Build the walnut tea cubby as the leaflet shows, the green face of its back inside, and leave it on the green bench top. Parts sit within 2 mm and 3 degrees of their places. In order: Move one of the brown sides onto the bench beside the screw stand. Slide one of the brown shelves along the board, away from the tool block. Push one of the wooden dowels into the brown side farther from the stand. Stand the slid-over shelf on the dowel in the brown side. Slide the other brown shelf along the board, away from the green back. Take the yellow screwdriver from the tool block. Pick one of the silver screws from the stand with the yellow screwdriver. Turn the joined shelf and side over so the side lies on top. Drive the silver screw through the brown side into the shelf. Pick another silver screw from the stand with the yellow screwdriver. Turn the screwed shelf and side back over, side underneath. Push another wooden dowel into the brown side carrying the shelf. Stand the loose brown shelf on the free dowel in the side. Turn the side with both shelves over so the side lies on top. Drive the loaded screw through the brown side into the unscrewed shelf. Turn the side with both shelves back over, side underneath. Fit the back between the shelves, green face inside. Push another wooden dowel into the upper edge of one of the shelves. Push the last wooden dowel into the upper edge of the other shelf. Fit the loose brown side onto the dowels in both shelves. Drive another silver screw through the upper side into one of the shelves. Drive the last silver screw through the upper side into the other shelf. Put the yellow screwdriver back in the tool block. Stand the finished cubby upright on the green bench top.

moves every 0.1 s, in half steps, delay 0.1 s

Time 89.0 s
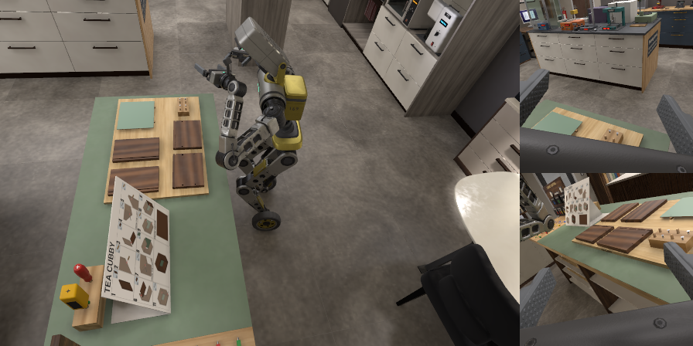C550 R487738642456507410412518544110e571772680 L462691555436507577574532559110e492744468

hold
R500494500 L500494500
R500480500e499482501 L500480500e500480500
R500464500e500464500 L500464500e500464500
R500456500e500456500 L500456500e500456500
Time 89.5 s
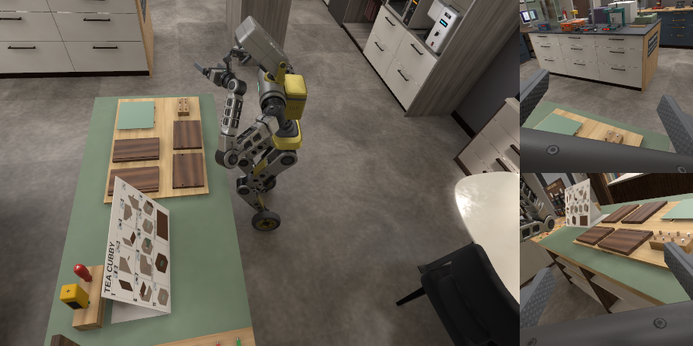C550 R487735642456507410412518544110e571771681 L462688555436507577574532559110e492742468

R500460500e501458499 L500460500e500460500
R500468500e504464496 L500470500e504468498
L500486500
hold
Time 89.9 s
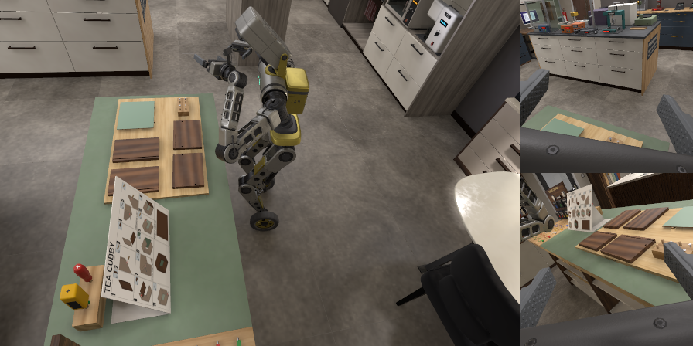C550 R487727642456507410412517544110e571761680 L462680555436507577574532559110e492733468

hold
L500498500
R500498500
L499500499
L485510487500494494500
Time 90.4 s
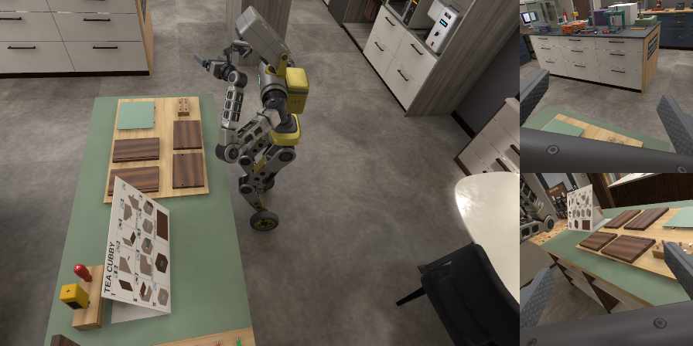C550 R487727642456507410412518544110e571761680 L462680555436507577574532559110e492733468

L468524470499488489496
L448538453499482486500
L434548439499478483496
L429554432499476477500
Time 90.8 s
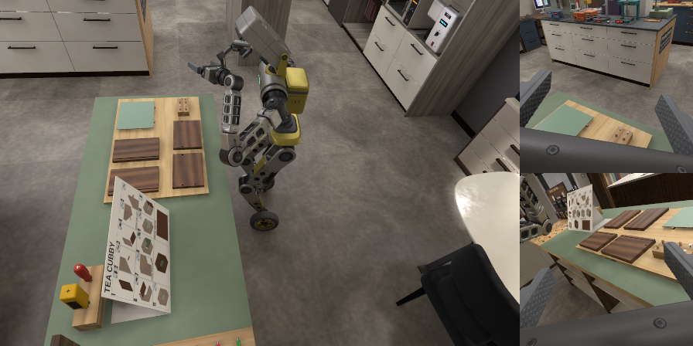C550 R487727642456507410412518544110e571761680 L454687547430513570570526566105e496735465

L429556432499474477500
L435560432499474477500
L440566432499474477500
L452570431499472477500
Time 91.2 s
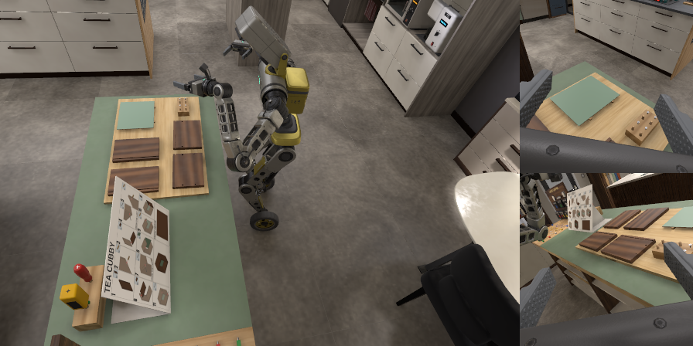C550 R487727642456507410412518544110e571761680 L439699533421526556560515578105e504739461

L462576432497472476496
L473582435499472475500
L484586437499472475500
L496590439497472476500
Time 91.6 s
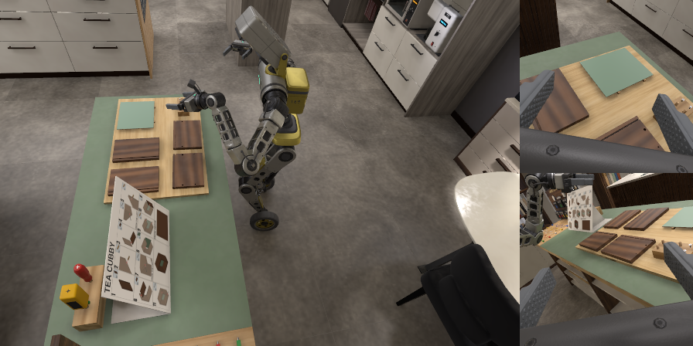C550 R487727642456507410412518544110e571761680 L431717518417541539545506589101e512741457

L503594440497472476500
L504594442499472477500
L500592441500472476500
L494588438499472475500
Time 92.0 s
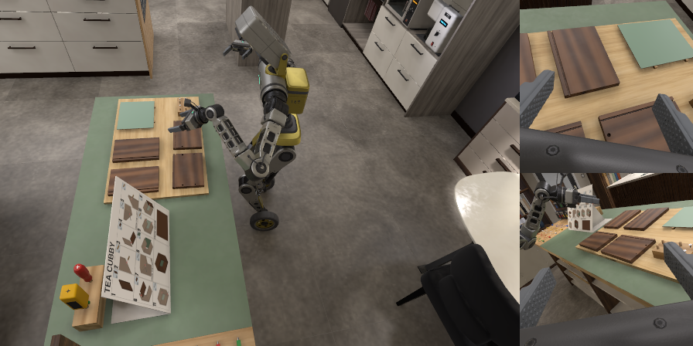C550 R487727642456507410412518544110e571761680 L431737505420556521526500597101e523742454

L489586438497472476500
L483584438497472476500
L479582437499472475500
L473576435500472476500
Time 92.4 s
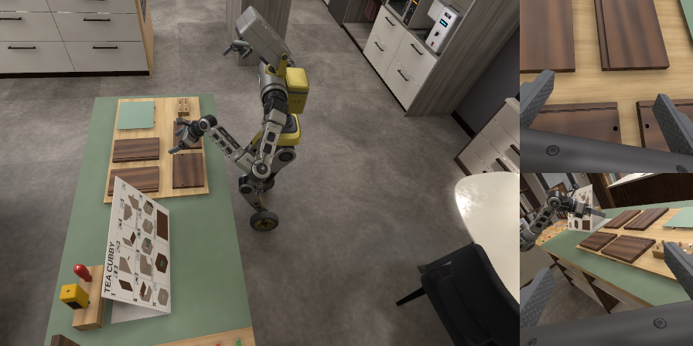C550 R487727642456507410412517544110e571761680 L429755491429570505505498600101e525744454

L472574436499474477500
L478564447499478480500
L484548461498484485500
L490524478497490492500
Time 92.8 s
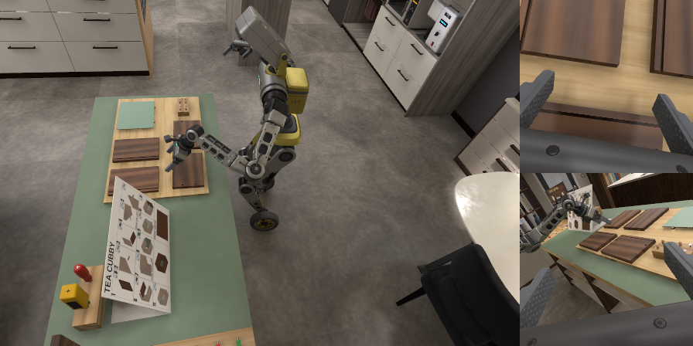C550 R487727642456507410412518544110e571761680 L423772478442581492486499599101e519749458

L497508492
hold
hold
L501524501
L503548503501500501500
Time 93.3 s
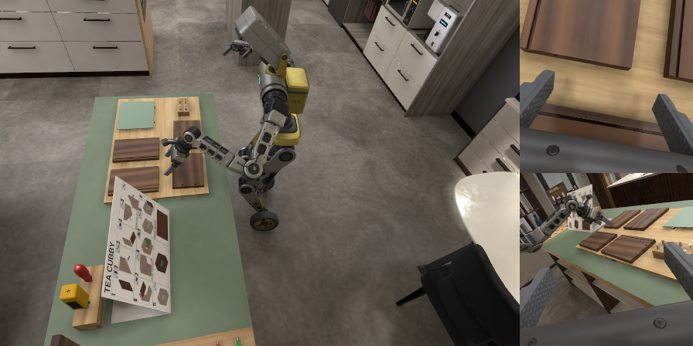C550 R487727642456507410412518544110e571761680 L423773477443582490484500599101e518749459

L503554503
L503542503
L506522503
L510508501
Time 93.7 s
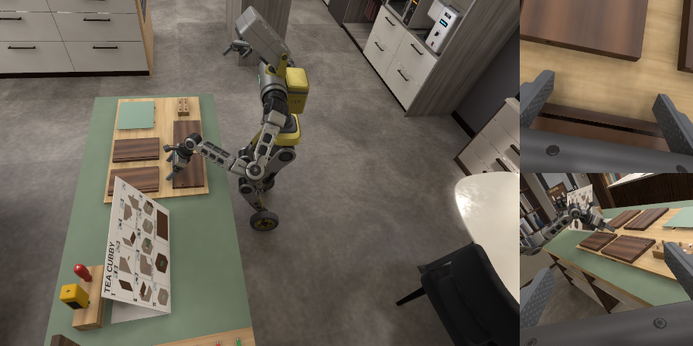C550 R487727642456507410412518544110e571761680 L423783477443582491484500599101e522752459

L517498502
L526500504500498500500
L531500504
L531500504
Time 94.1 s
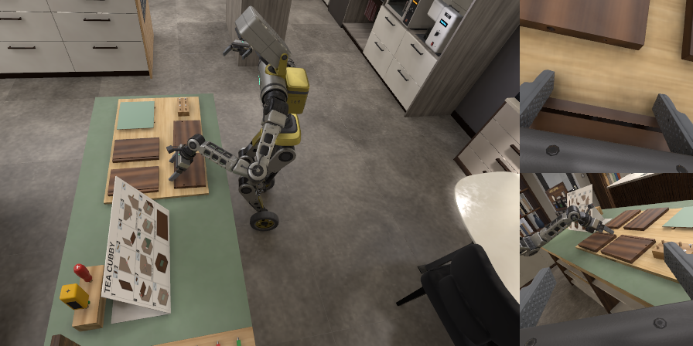C550 R487727642456507410412518544110e571761680 L427783478443581491483500599101e524751458

L531502504501498499500
L531502504
L531502504499498499500
L530502506
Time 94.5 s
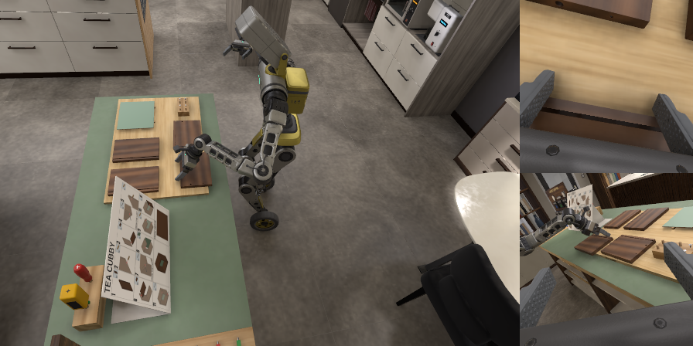C550 R487727642456507410412518544110e571761680 L433783479443582490482499598101e530748455

L530502506500498500500e522490493
L529502504
L517502502
L506502500
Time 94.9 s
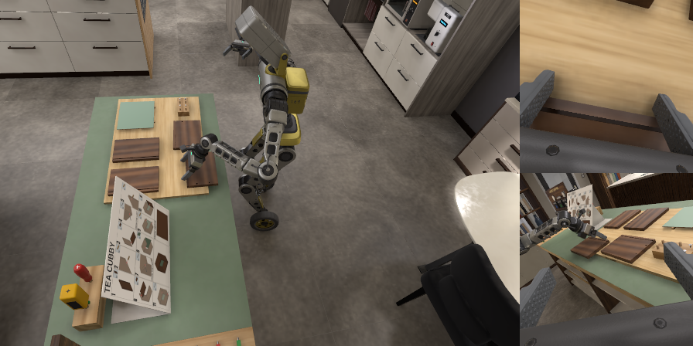C550 R487727642456507410412517544110e571761680 L440783480443581489481500598101e535745453

hold
hold
L499456499
L497408497
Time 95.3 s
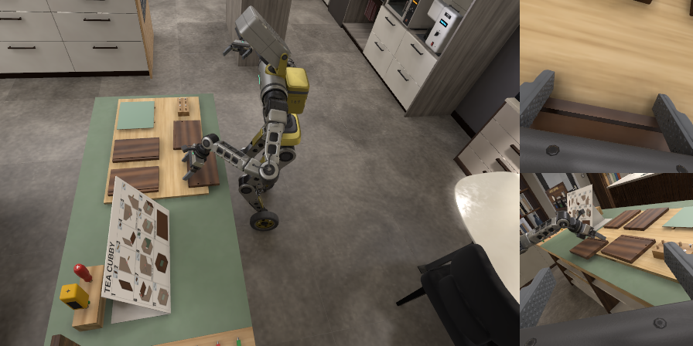C550 R487727642456507410412518544110e571761680 L441780480443582489481500598101e535744452

L496386499
L496398499
L497438500
L499478501
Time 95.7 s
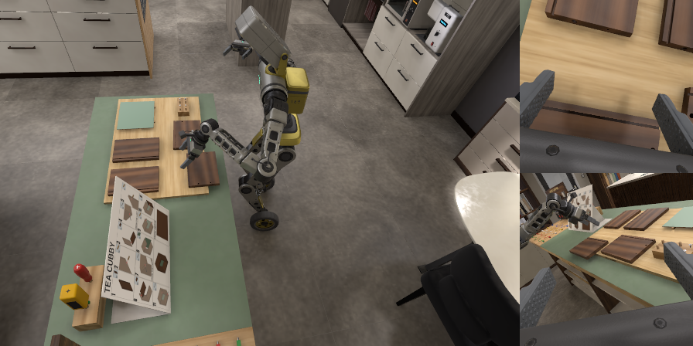C550 R487727642456507410412518544110e571761680 L440760480443581489481500598101e531739451

hold
hold
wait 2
B500500495
B500500481
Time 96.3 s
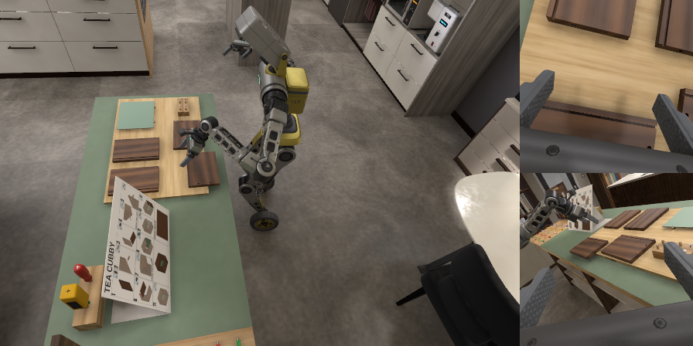C550 R487727642456507410412518544110e571761680 L440760480443582489481500598101e530739451

B500500463
R501500501 L499500501 B500500449
B500500442
L499500501 B500500445
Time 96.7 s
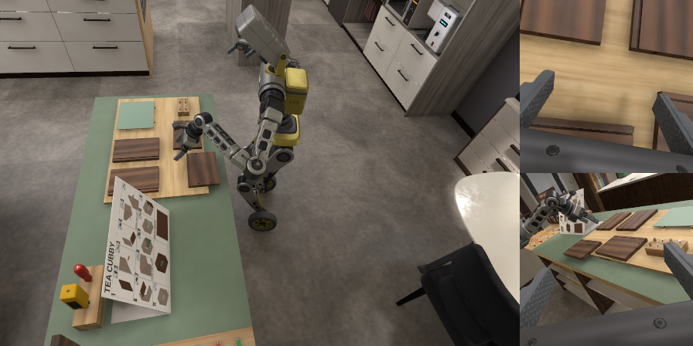C550 R493727648448507415417517553110e581761678 L431760491442582495490500600101e517739454

B500500455
B500500472
L500500497 B498500490
R499500499 L501500496 B489500500
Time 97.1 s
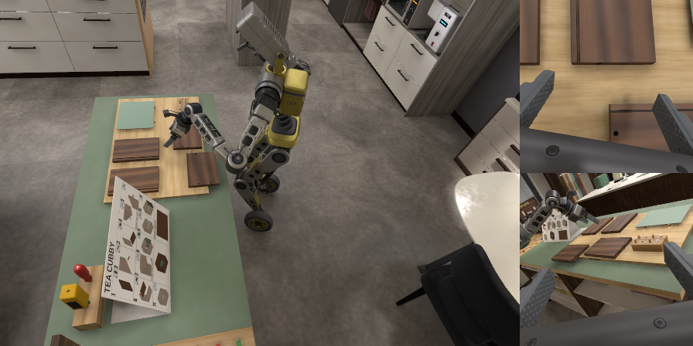C550 R503727655437507423425518564110e595761673 L420760509442582502504500600101e500739460

B475500502
L506498500500500500500 B461500501
B450500500
B443500499
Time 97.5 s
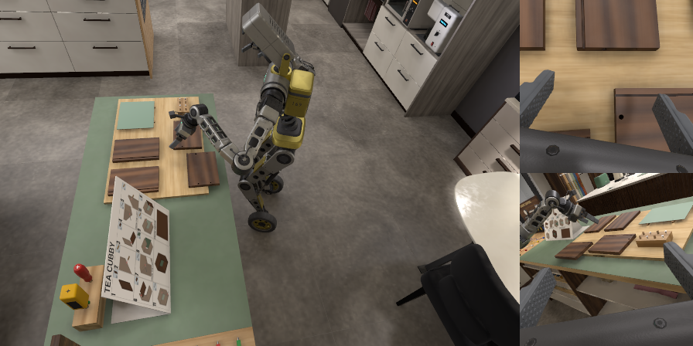C550 R512727653437507423425518563110e604761671 L429760506443582502504500600101e510739458

B440500499
B441500499
B446500500
B456500500
